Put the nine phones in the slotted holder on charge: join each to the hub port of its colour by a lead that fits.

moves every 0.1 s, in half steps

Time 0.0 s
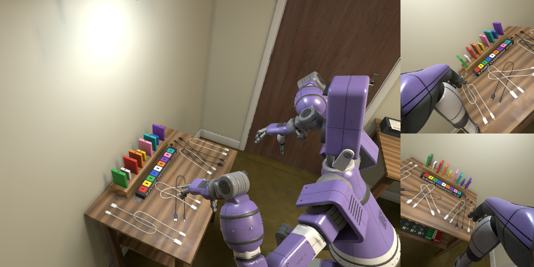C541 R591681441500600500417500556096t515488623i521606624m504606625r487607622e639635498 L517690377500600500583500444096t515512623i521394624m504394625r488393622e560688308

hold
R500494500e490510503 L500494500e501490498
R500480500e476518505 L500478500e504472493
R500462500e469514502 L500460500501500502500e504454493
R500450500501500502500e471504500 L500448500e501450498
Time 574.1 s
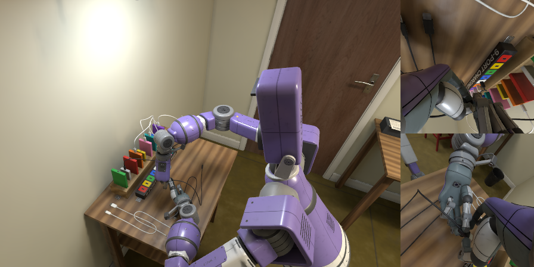C541 R481731429503594533493534406012t518528607i518566608m506545564r490542557e541670473 L486730427457471585494406465001t517463624i520446625m508447625r490458556e501700308

Rt499496500i499504500r500499506
Rm500500506r500499506
Rm500500506r500499505
Rr500499504 Lt501467483r500499500
Rm500500503
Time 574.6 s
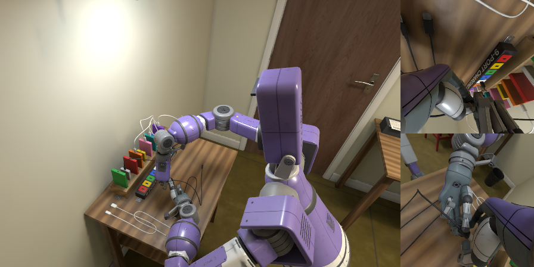C541 R481731429503594533493534406016t517526607i517569608m506544573r490540565e541670472 L486730427457471585494406465001t516463624i520446625m508447625r490457556e501700308

hold
R498498501
R493490498
R487480497
R488468510
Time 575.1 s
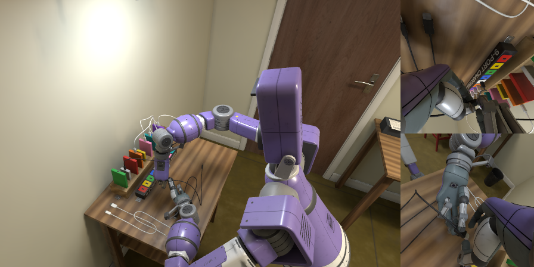C541 R480729429503594534493534406016t517526607i517569608m506544574r490540566e540669472 L486730427457471585494406465001t516463624i520446625m508447625r490457556e501700308

R493462527e505474509 L498500501502500499500
R506458557496506501500 L498500507506498490500
R522462579492514502500 L496502514511494480500t500467483i500518492m497516491
R549482594487524506500 L492500523516488468500
R571510590484532509500e612512589 L489502528520484459500i500519491
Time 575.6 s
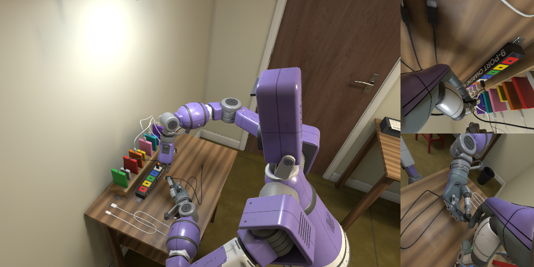C541 R486721446504596527481527406016t517526607i517569608m506544574r490540566e550666482 L484730430447472580481412457001t515463624i517445625m506447625r490457556e503703310

R584524591480540510500e630518586 L486500531524482452500i501521490m499515491
R585528588477540508500e636518570 L486500531525482449500i500519491
R585530588477540508500 L484500533527482449500i497512495m499518489
R588530590479540508500 L483500536527480447500i497509496
R585526586479538508500 L483500536527480447500
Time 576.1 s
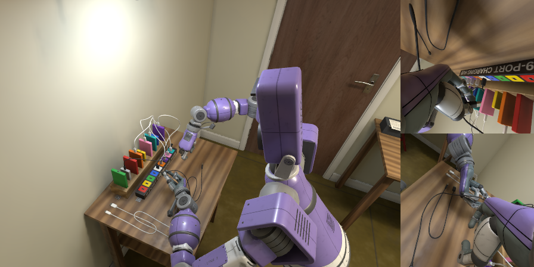C541 R507728468502600508447507415016t517526607i517569608m506544574r490540566e584670499 L479731438425484564456439434001t511462623i525447625m505445626r490457556e508712318

R577524580481534507500 L484498533527480447500
R562520566485528506500 L483498534527480447500t505468484i496511495
R545516548491520505500 L483496534527480447500
R524508525495512504500 L481498535527480449500t508466483i495517492m499520489
L480498533527480449500
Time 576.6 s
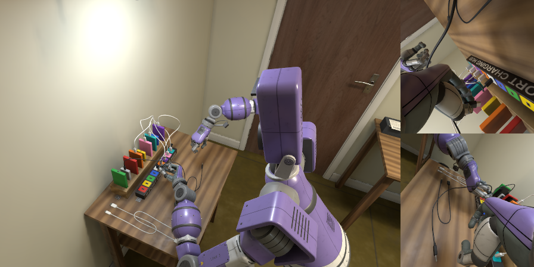C541 R519732480497600497432496427016t517526607i517569608m506544574r490540566e606670501 L474731446413509549451480415002t512462623i520446625m506445626r490457556e514721328

L480498533527482449500
L481498530526482451500
L477506529523484456500
L473516528519486464500
L469528523512492478500
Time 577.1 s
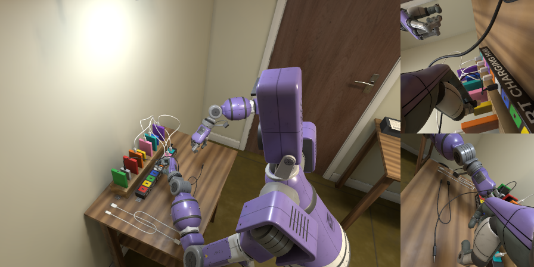C541 R519732480498600498432497427016t517526607i517569608m506544574r490540566e606670501 L468734453415533541462516409001t514463624i517446625m507447625r490457556e519725340

L473532516
L483520507
L494508502500500500500
hold
hold
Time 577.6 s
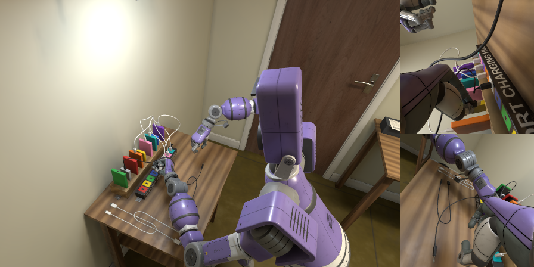C541 R519732480498600498432497427016t517526607i517569608m506544574r490540566e606670501 L465738455415534541463517409001t514463624i517446625m507447625r490457556e520725343

hold
hold
hold
hold
L501506502494502500500
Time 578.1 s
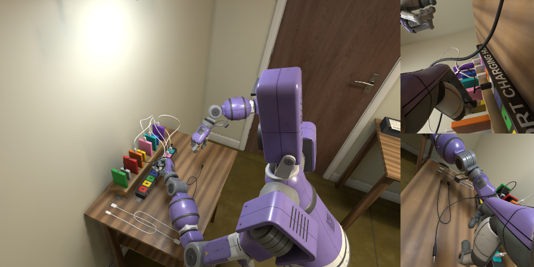C541 R519732480498600498432497427016t517526607i517569608m506544574r490540566e606670501 L465738455415534541463517409001t514463624i517446625m507447625r490457556e520725343

L501514502486506502500
L501520502478510502500
L500526500474512503500
L500524500476510503500
L500520500480508502500
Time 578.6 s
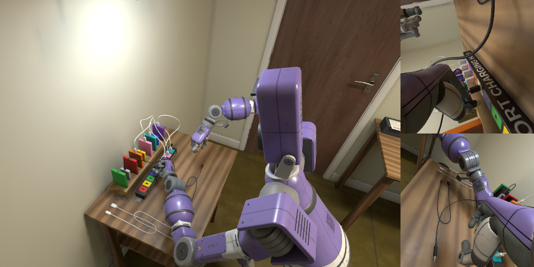C541 R519732480498600498432497427016t517526607i517569608m506544574r490540566e606670501 L465743455418540540455499410001t514463624i517446625m507447625r490457556e511718343

L500514500
L500512500
L500514500
R501500502 L500514500
L503512497
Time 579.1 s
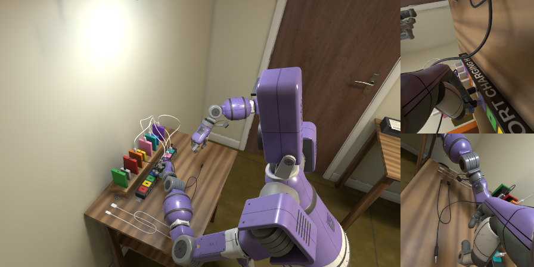C541 R519732480498600498432497427016t517526607i517569608m506544574r490540566e606670501 L465746455418541540454497411001t514463624i517446625m507447625r490457556e509716343

L507510496498500499500
L507506496496500495500
L504504499495500489500
L494502502489500476500
L489502505484500467500
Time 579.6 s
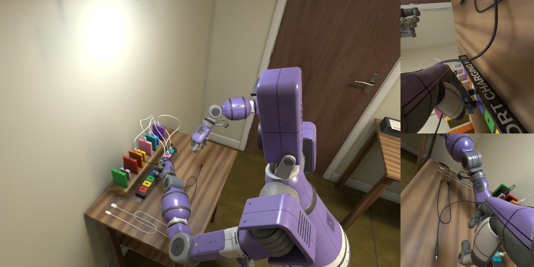C541 R519732480498600498432497427016t517526607i517569608m506544574r490540566e606670501 L465746455423552538454497411001t513463624i517447625m507447625r490457556e507713343

L488502503488500472500
hold
hold
hold
hold
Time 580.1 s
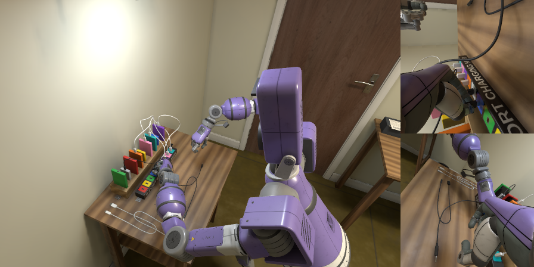C541 R519732480498600498432497427016t517526607i517569608m506544574r490540566e606670501 L465746455428559537453498412001t513463624i517447625m507447625r490457556e502707345

hold
L498510499t507460478i501521490m498519488
L497514497t508457475i501523489m498521487
L497518497t508457474i499524488m498522486
L495520495t507456474
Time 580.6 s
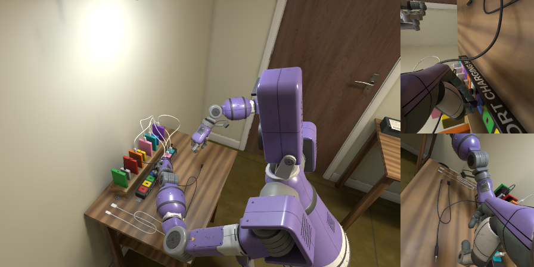C541 R519732480498600498432497427016t517526607i517569608m506544574r490540566e606670501 L465747455428559538453499412001t514463624i523447626m506447625r490457556e502707345

L495522495
L494524493
L494524493
hold
hold
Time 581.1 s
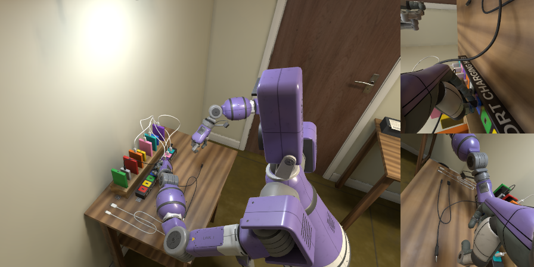C541 R519732480498600498432497427016t517526607i517569608m506544574r490540566e606670501 L464748455428558538453499412001t514463624i523447626m506447625r490457556e502707345

hold
hold
hold
L495522495
hold
Lt507457475
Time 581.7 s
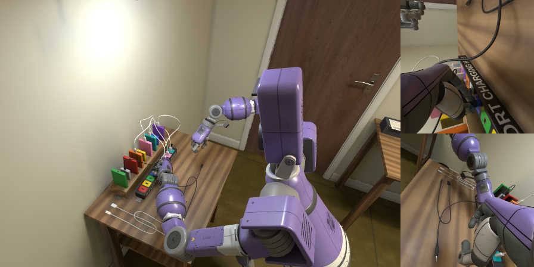C541 R519732480498600498432497427016t517526607i517569608m506544574r490540566e606670501 L464748455428558538453500412001t514463624i523447626m506447625r490457556e502707345

L496514493t505466483i497517492m499515490r500501502
R498502501 L496504493t502487495i500502497m500502497r500503506
L495500495t501504500i502492500m500492500r500501507
L497496497t501506500i502492499m500491500r500501506
Lt500508501i501494500m500492500r500501505
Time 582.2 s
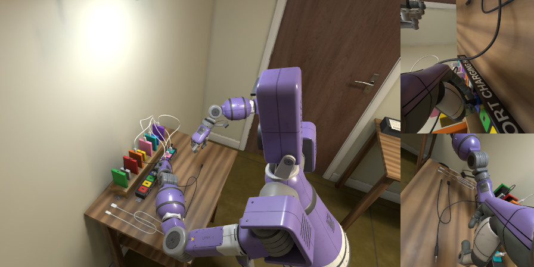C541 R519732480498600498432497427016t517526607i517569608m506544574r490540566e606670501 L464748454429560537453498412009t515465624i524440625m506441625r490459563e502707344

L500494500t500505501m500493501
L510490497t500501500i500499500e496496493
L520484490i500501500
L526480480t500499500m500497501
L526480466m500501500
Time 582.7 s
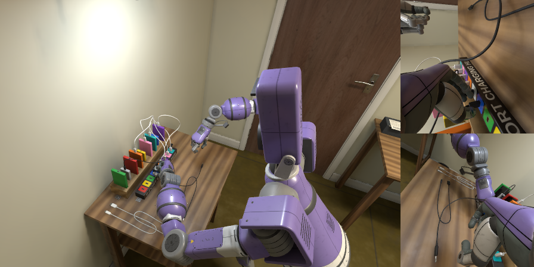C541 R519732480498600498432497427016t517526607i517569608m506544574r490540566e606670501 L467745452428560536453498412018t515469624i524437625m506435625r490460566e501707341

L530472444m500503500
L535466424
L535462411
L534464414
L526472428
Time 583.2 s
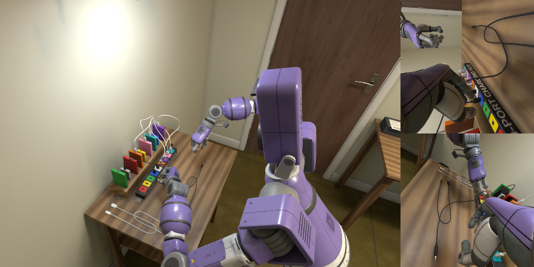C541 R519732480498600497432497427016t517526607i517569608m506544574r490540566e606670501 L476736434428559536453498412016t515469624i524438625m506438625r490460566e502707322

L518480447
L509490473
hold
hold
hold
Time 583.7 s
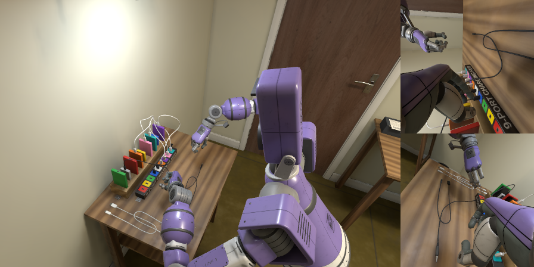C541 R519732480498600498432497427016t517526607i517569608m506544574r490540566e606670501 L478733427428560536453498412016t515469624i524438625m506438625r490460566e503705315

hold
hold
hold
hold
hold
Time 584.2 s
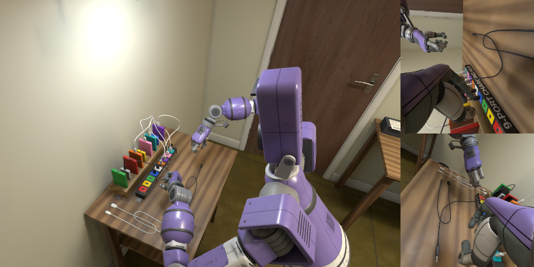C541 R519732480498600498432497427016t517526607i517569608m506544574r490540566e606670501 L478733427428560536453498412016t515469624i524438625m506438625r490460566e503705315

hold
hold
hold
hold
B500499500
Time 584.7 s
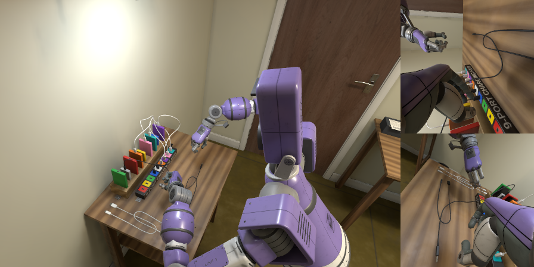C541 R519732480498600498432497427016t517526607i517569608m506544574r490540566e606670501 L478733427428560536453498412016t515469624i524438625m506438625r490460566e503705315

B500495500
B500489500
B500483500
B500477500
B500473500
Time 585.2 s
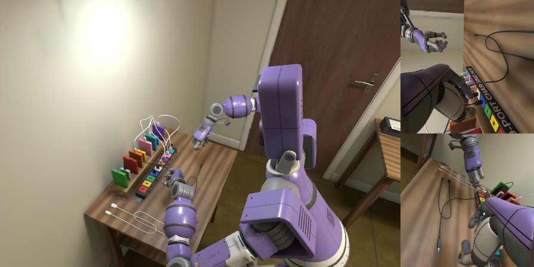C541 R521732485498600498432497427016t517526607i517569608m506544574r490540566e608670507 L480733432428560536453498412016t515469624i524438625m506438625r490460566e505705321

B500468500
B500465500
B500463499
B501462499
B501462500
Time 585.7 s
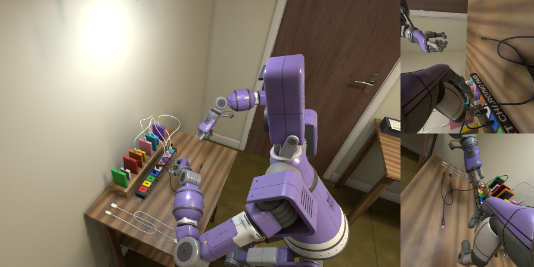C541 R528732502498600498432497427016t517526607i517569608m506544574r490540566e615670523 L487733449428560537453498412016t515469624i524438625m506438625r490460566e512706337

B500462500
B500463500
B500465500
B500469500
B500473500
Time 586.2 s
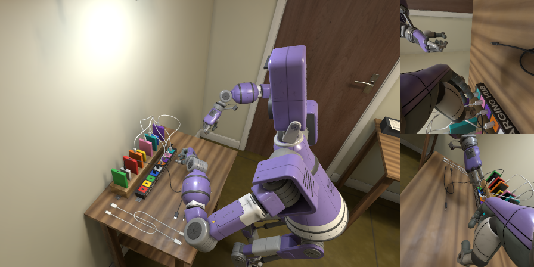C541 R535732519498600497432497427016t517526607i517569608m506544574r490540566e622670540 L494733466428560536453498412016t515469624i524438625m506438625r490460566e519706354

B500478500
B500484500
B500490500
B500495500
hold
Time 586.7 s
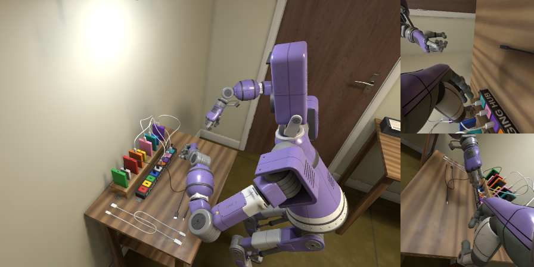C541 R538732526498600497432497427016t517526607i517569608m506544574r490540566e625670547 L497733473428560536453498412016t515469624i524438625m506438625r490460566e522706361

hold
hold
hold
hold
R496502487500510500500t501505500i501495500 L504500499497504511500t500502500i500498500m500498500
R492506471500522500500 L509502495494510523500
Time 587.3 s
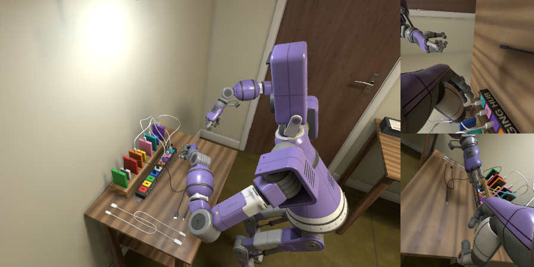C541 R538732525498600498430497428015t517527607i517568608m506544574r490540566e625670547 L497733473427558537453496412016t515469624i524437625m506437625r490460566e522706361

R487510454500536500500i501495500 L514504492490516532500
R484512442500544500500t500501499i500498499 L516502491490518538500
R480514435500550500500t500498500i500499500 L516502491488520545500
R478514429500552500500t500498499i500498499 L518504489486522547500
R479516425500556500500t500499500i500500501 L518506489487522549500
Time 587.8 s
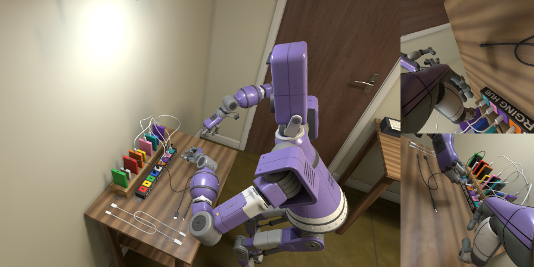C541 R534735512498600499411497455010t518529607i518563607m506544574r490540566e624671547 L501733471418538543445473421020t515470624i524436625m506436625r490460566e523705358

R476516424500560500500t500503499i500498499e455546494 L518506489485524552500
R475516424501562502500t501508497i501494497m500500498r500501498e438560486 L518504489486524554500
R474520422501562502500t500501500i500501500m500500501r500500501e421568479 L517502487484524554500
R474534428501554502500m500500501r500500501 L515504487485524552500
R477552432501546502500i499504502 L515506487485524552500
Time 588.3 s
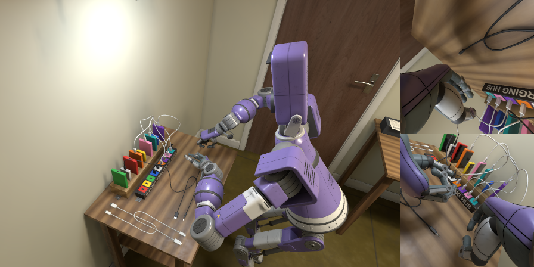C541 R528741491497600500400497508006t518532606i518562607m506544574r490540566e608686542 L505733468420503560452436440020t515470624i524436625m506436625r490460566e524705354

R483558449501534502500 L515504487486524554500
R490550463501522502500 L515504487486524554500
R495532483 L515504487484524554500
R498512492 L513504486484524552500
R500502500500500500500 L511502489487522549500
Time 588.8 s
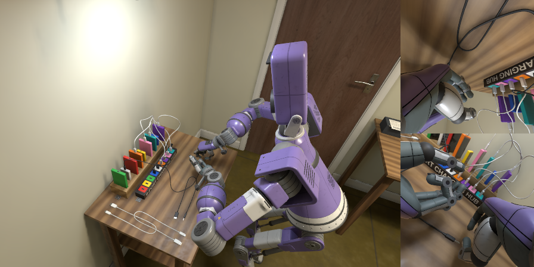C541 R525751483496600501403496526008t518531606i518563608m506544574r490540566e599697535 L510733466440478577478412458020t515470624i524436625m506436625r490460566e525703350

L509500489488520545500
L510500491489518536500
L507500494492514529500
L503500497495508518500
hold
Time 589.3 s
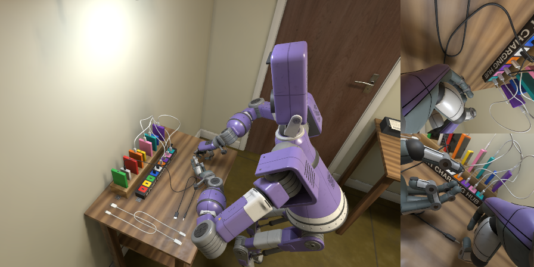C541 R526751483496600501403496526008t518531606i518563608m506544574r490540566e599697535 L513733464459470586501405467020t515470624i524436625m506436625r490460566e525701347

hold
L500500500500500500500
hold
R497512497
R496526493
R497538488
R497540488e490516488
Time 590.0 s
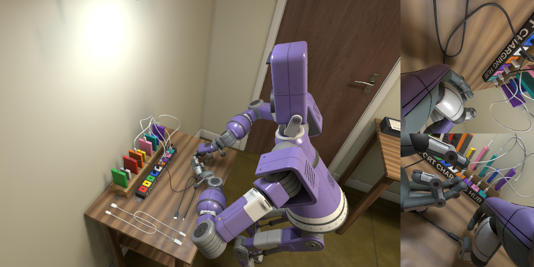C541 R525755481497600501403496526008t518531606i518563608m506544574r490540566e598700533 L513733464459470586501405468020t515470624i524436625m506436625r490460566e525701347

R497536490
R497524497
R499518498
R500516500
R500512500
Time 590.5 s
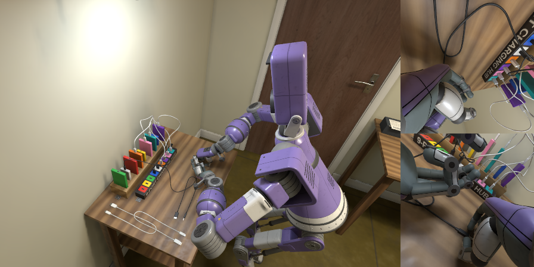C541 R524762480496600501403496525008t518531606i518563608m506544574r490540566e598702532 L513733464459470586501405468020t515470624i524436625m506436625r490460566e524701347

hold
hold
Rt500501500i500498500
R500504500t500505500i501495500
R500508500
Ri501495500
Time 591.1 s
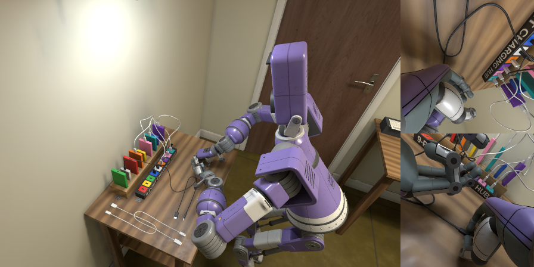C541 R524763480496600501403496525002t517535605i519559607m506544574r490540566e598702531 L513733464459470586501405468020t515470624i524436625m506436625r490460566e524701347

R502510499i500496501
Rt500501501i500496501
Rt500502501i500496501
R502512501t500501499i500498499m500500499
Rt501505497i501494497m500500497r500500497
Rt502510494i502491494
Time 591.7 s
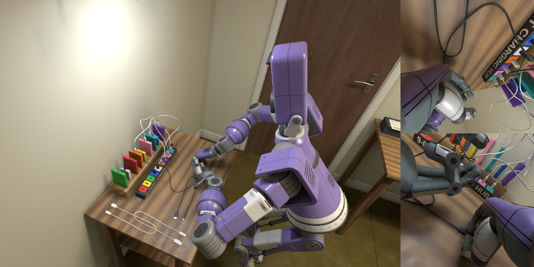C541 R524763480496600501403496525000t517536605i519556606m507544573r490540565e598703531 L513733464459470586501405468020t515470624i524436625m506436625r490460566e524701347

Rm500500497r500500497
Rt502511495i502490495m500500497r500500497 L500500500
Rm500500497r500500497
R504510499m500500497r500500497
Rm500500497r500500497
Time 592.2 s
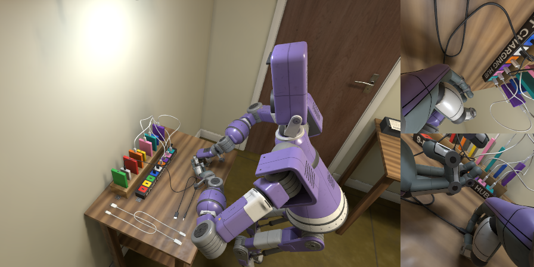C541 R524763480496600501403496526000t518537605i520556606m507544568r490540560e598703531 L513733464459470586501405468020t515470624i524436625m506436625r490460566e524701347

Rt501511495i501489495m500500497
R504498499t501513493i501487493m500500497r500501497
R504482499i501487493m500500497
R500464500499498498500t502514493i501486492
R498452499499494498500m500501498r500501499
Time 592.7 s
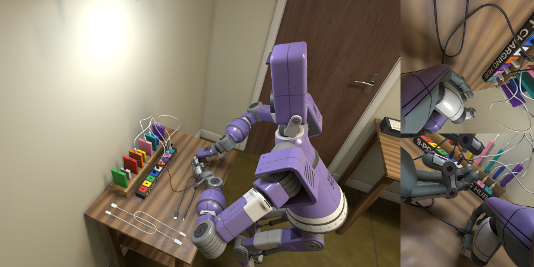C541 R525759480497600501403497525000t517537605i520555608m507544564r490541557e598701532 L513733464459470586501405468020t515470624i524436625m506436625r490460566e524701347

R493438498500484500500
R487424497500472500500e490450524
R482428497502458499500e493442527
R477448494502448499500e494446523
R473468493500442500500
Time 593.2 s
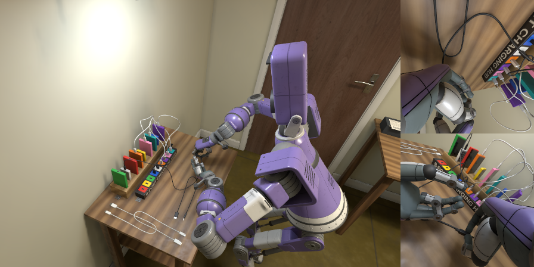C541 R521744479497600501400497497000t517537606i519555608m507545563r490542556e596690538 L513733464459470586501405468020t515470624i524436625m506436625r490460566e525701347

R473482493499440498500
R472488495499438498500
R471488494501438498500
R473488493503440497500
R474488491507442496500
